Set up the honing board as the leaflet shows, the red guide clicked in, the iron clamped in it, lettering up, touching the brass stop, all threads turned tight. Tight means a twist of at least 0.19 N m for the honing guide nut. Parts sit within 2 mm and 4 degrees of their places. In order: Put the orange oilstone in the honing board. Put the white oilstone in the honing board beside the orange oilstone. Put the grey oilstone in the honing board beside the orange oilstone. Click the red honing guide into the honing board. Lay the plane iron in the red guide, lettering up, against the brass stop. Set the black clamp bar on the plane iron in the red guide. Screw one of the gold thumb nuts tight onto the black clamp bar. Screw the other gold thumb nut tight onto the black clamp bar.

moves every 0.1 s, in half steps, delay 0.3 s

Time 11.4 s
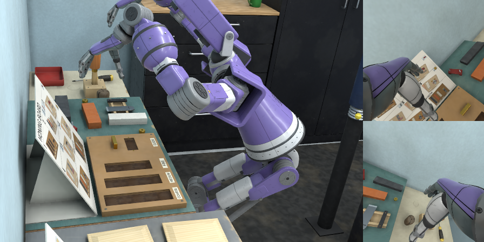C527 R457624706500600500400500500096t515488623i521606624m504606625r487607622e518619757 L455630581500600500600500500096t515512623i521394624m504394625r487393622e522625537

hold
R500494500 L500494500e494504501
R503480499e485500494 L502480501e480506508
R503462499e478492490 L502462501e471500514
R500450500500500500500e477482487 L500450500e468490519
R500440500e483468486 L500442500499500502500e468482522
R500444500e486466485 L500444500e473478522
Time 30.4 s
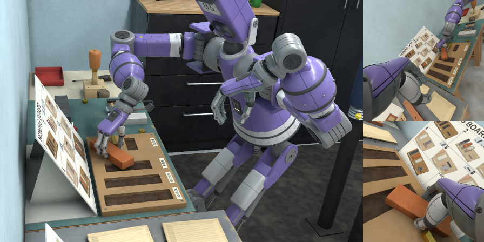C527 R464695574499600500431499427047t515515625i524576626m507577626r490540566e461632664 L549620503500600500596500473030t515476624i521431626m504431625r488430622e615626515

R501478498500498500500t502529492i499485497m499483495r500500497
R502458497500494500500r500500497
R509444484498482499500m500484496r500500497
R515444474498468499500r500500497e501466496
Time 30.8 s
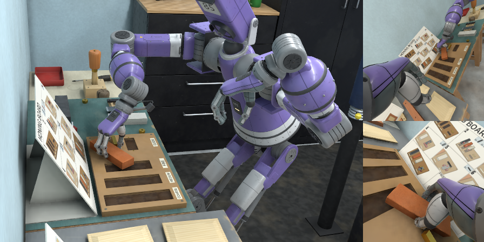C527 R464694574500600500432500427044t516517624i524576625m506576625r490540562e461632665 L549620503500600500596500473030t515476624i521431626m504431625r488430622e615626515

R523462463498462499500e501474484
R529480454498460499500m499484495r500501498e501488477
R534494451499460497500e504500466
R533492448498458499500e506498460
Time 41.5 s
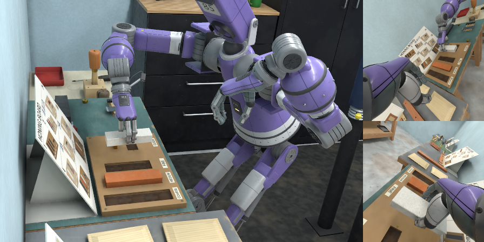C527 R479681570504600502528501404044t515517625i523576626m506576626r490542556e461627665 L549620503500600500596500473030t515476624i521431626m504431625r488430622e615626515

R499542487
R498520499
hold
hold
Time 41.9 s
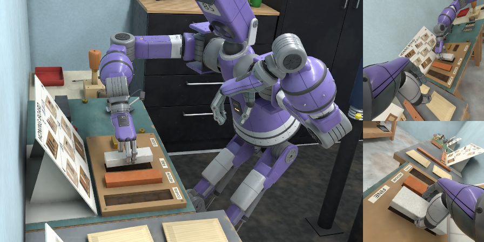C527 R480692561505600502528500404044t515517625i523576626m506576626r490542556e462633656 L549620503500600500596500473030t515476624i521431626m504431625r488430622e615626515

hold
R502498501
R503500502
R502504501
R500508500
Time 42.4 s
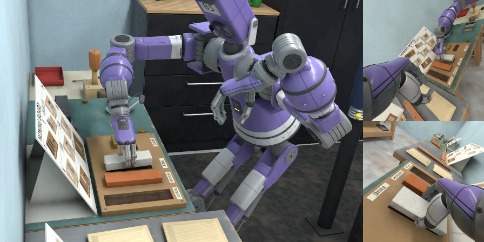C527 R480693561505600501528500404044t515517625i523576626m506576626r490542556e462634656 L549620503500600500596500473030t515476624i521431626m504431625r488430622e615626515

R498506499
R498502499
R500502500501500503500
R502504501498500506500
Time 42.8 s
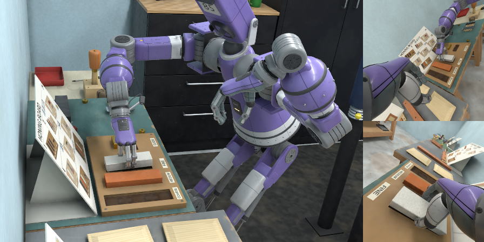C527 R480695561505600501528500404044t515517625i523576626m506576626r490542556e462635656 L549620503500600500596500473030t515476624i521431626m504431625r488430622e615626515

R502506501497500508500
R503506502497500508500
R502504501
R502500501
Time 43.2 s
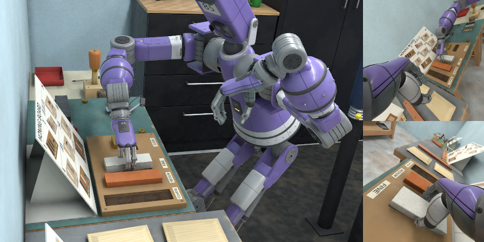C527 R480696561502600501529500404044t515517625i524576626m506576626r490542556e462635656 L549620503500600500596500473030t515476624i521431626m504431625r488430622e615626515

hold
hold
hold
hold
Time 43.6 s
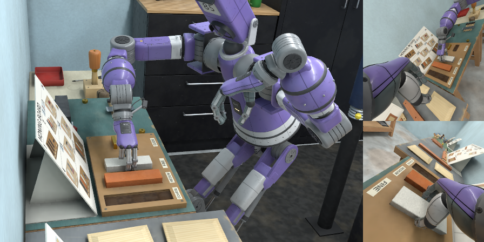C527 R480697562499600500529500404044t515517625i524576626m506576626r490542556e462635656 L549620503500600500596500473030t515476624i521431626m504431625r488430622e615626515

hold
R499500502
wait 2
Rt501515498i499492499m500492498
Rt500499500i500499500m500499500
Ri500501500m500501500
Rt500499500i500501500m500502500
Rt500499500i500502500m500502500
Rt500498500i500502500m500502500
Rt500493500i500508500m500508500r500499503
Rt500492500i500508500m500511500r500499505
R500498500t500499499i500501499m500506499r500499505
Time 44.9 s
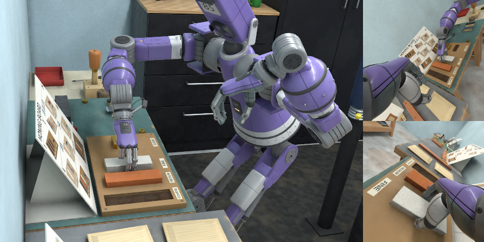C527 R480697562499600500529500404050t515514625i524579626m506579626r490542556e462635657 L549620503500600500596500473030t515476624i521431626m504431625r488430622e615626515

R500482500t500497500i500502500m500507499r500499505
R499462502500502500500t500496500i500504500r500499504
R486444517500512500500m500501500r500499503e495462525
R469440542500526500500r500500502e493456553
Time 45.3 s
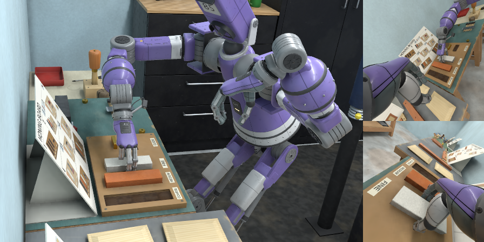C527 R480696562499600500529500404063t515509624i524584625m506589625r490541562e462634657 L549620503500600500596500473030t515476624i521431626m504431625r488430622e615626515

R450458565500534500500e494466576
R436480582500538500500e498482595
R429496589501540498500e503492594
R428500591501540498500e509496593
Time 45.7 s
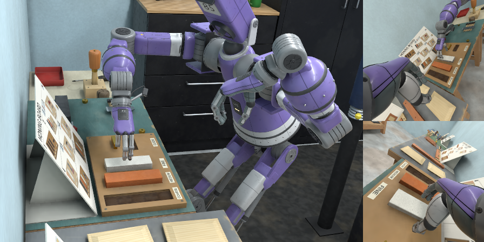C527 R474685569499600500514500401070t515504625i524589626m506590625r490540566e461627666 L549620503500600500596500473030t515476624i521431626m504431625r488430622e615626515

R428500591500540500500e514498592
R428502591500540500500e519500586
R428500591500540500500
R429500589502540501500
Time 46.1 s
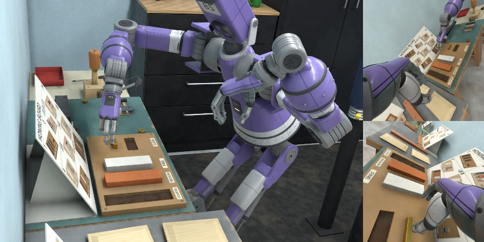C527 R460685587500600500486500401070t515504625i524589626m506590625r490540566e462626686 L549620503500600500596500473030t515476624i521431626m504431625r488430622e615626515

R429500589502540501500
R428500591501540498500
R429500589501540498500
R428500591500540500500e528498551
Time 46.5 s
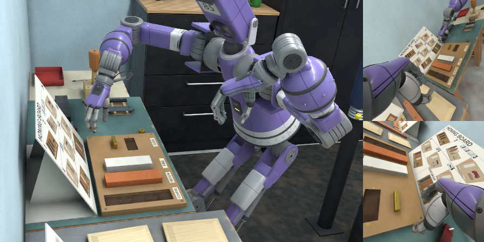C527 R445685606499600500458499409070t515504625i524589626m506590625r490540566e468627702 L549620503500600500596500473030t515476624i521431626m504431625r488430622e615626515

R429500589502540501500
R428500591502540501500
R429500589502540501500
R429500589500540500500
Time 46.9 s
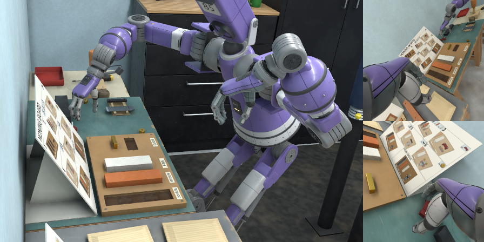C527 R431685625500600500434500424070t515504625i524589626m506590625r490540566e473627713 L549620503500600500596500473030t515476624i521431626m504431625r488430622e615626515

R432500589500540500500
R431502591500540500500
R433510583502538501500
R439524575502538501500e501496503
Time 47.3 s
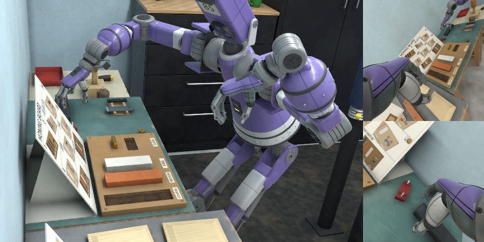C527 R416685643500600500416500446070t515504625i524589626m506590625r490540566e478628719 L549620503500600500596500473030t515476624i521431626m504431625r488430622e615626515

R461534551502528501500e498500496
R480536525499516502500
R495528507500506500500
hold
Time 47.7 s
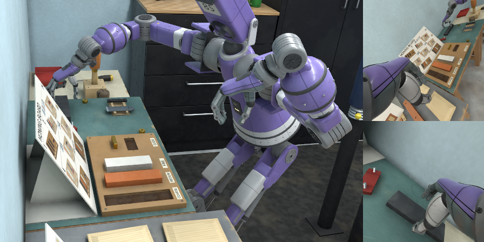C527 R404689658500600500405500469070t515504625i524589626m506590625r490540566e479628720 L549620503500600500596500473030t515476624i521431626m504431625r488430622e615626515

hold
hold
R500500500
R500502500t500501500i500499500m500498500
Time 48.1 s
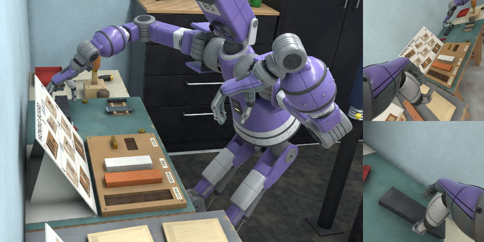C527 R403692659500600500404500471070t515504625i524589626m506590625r490540566e478629719 L549620503500600500596500473030t515476624i521431626m504431625r488430622e615626515

R500512500m500499500
R498526499t500510500i500495500m500495500r500500499
R498536499t500503500i500497500m500497500r499500500
R499538497t500508500i500496500m500495500r500500499
R501526498499500502500t500498500i500501500m501500500r500500501
R500512500i500501500m500501500
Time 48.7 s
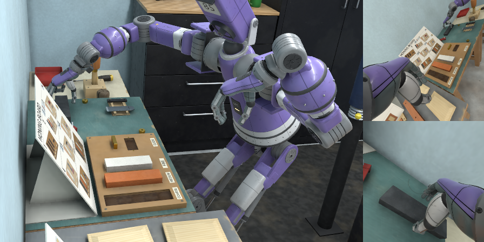C527 R403696659500600500404500471061t515510625i524586626m506586625r490540565e478630718 L549620503500600500596500473030t515476624i521431626m504431625r488430622e615626515

Rm500502500
hold
hold
hold
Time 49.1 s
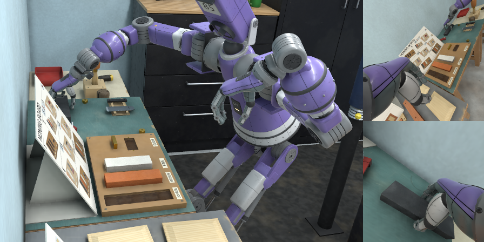C527 R403700658500600500404500471061t515509625i524586626m506585625r490540566e477631718 L549620503500600500596500473030t515476624i521431626m504431625r488430622e615626515

hold
R500498500
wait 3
Rt500504500i500496500m500496500
Rt500509500i500490500m500490500
Rt500511500i500489500m500488500
Rt500510500i500488500m500488500
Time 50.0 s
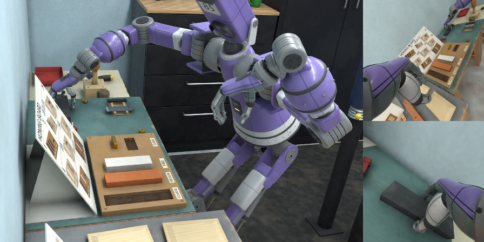C527 R403700658500600500404500471062t515509625i524586626m506586625r490540566e477631718 L549620503500600500596500473030t515476624i521431626m504431625r488430622e615626515

Rt500502500i500499500m500500499
Rt501513498i499495499m500496498r500500498
Rt502524494i499490497m500491496r500500497
Rt502528493i499486497m500488497r500500497
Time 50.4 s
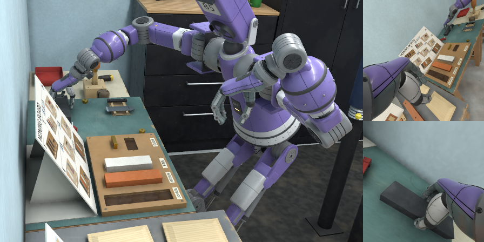C527 R403700658500600500404499471046t515515625i524576626m506576626r490540566e477631718 L549620503500600500596500473030t515476624i521431626m504431625r488430622e615626515

R500492500t502529492i499483496m499485496r500500497
R500476500i498483497r500500497
R502448501r500500497
R509416504r500500497
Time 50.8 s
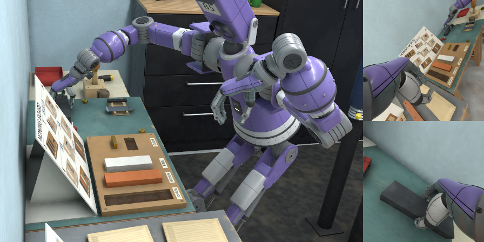C527 R403700659500600500404500471044t515517624i524576625m506577625r490540563e477631718 L549620503500600500596500473030t515476624i521431626m504431625r488430622e615626515

R523402513
R542418527r500501497
R553444536
R553474536
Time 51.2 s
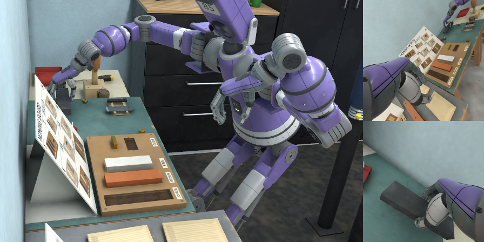C527 R405689659500600500404499471044t515517624i523576626m506576625r490540559e479629720 L549620503500600500596500473030t515476624i521431626m504431625r488430622e615626515

R538488526m500486496r500501499
R519496511
hold
hold
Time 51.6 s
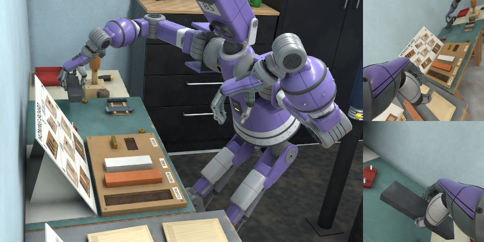C527 R415680667499600500404499471044t515517624i523576626m506576625r490542557e489629730 L549620503500600500596500473030t515476624i521431626m504431625r488430622e615626515

R502496501
B501500503
B504500515
B509500534
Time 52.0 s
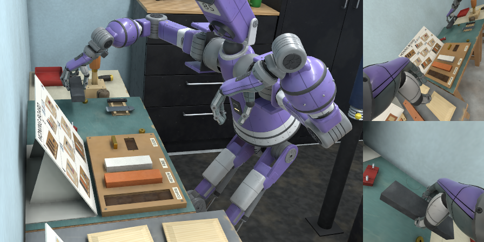C527 R416680667500600500404500471044t515517624i523576626m506576625r490542556e490629731 L549620503500600500596500473030t515476624i521431626m504431625r488430622e615626515

R498496496 B513500551
B515500559
B515499557
B512499546
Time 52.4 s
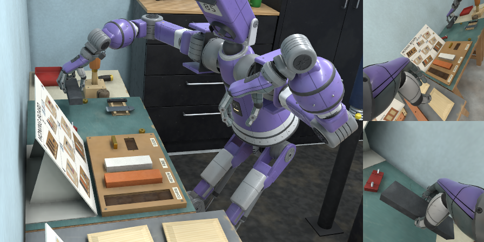C527 R413680656500600499406499466044t515517624i523576626m506576625r490542556e485629726 L555620500500600500598500479030t515476624i521431626m504431625r488430622e619626516

B507500527
hold
R503494502
hold
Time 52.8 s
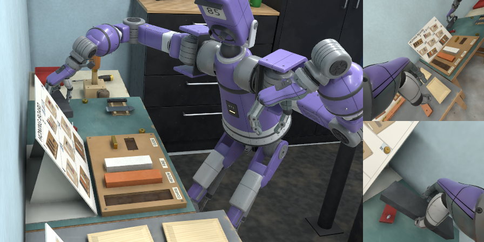C527 R407680626500600500413500451044t515517624i523576626m506576625r490542556e466629704 L572620494500600500600500495030t515476624i521431626m504431625r488430622e635626520

hold
hold
hold
hold
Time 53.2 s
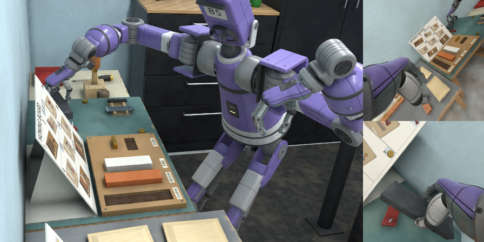C527 R408680626500600500412500452044t515517624i523576626m506576625r490542556e466629704 L572620494500600500600500495030t515476624i521431626m504431625r488430622e635626520

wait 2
R517480504500494500500
R535464509500488500500
R566466521500480500500
R596480527498476499500
